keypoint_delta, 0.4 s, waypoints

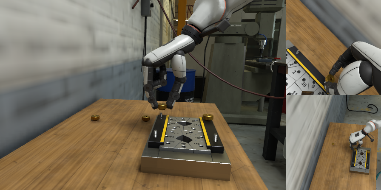R 53 145 605, -2 100 0, -100 -2 -9, 9, tips 23 44 176, 24 85 178, 9 64 89, -14 61 80, -31 59 73. Base. Camera 243, 0 20 98, 100 -1 0

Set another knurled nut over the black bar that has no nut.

R498506502491501498509501500t504527491i503474490m500500500r500500500l501499500 B500500500
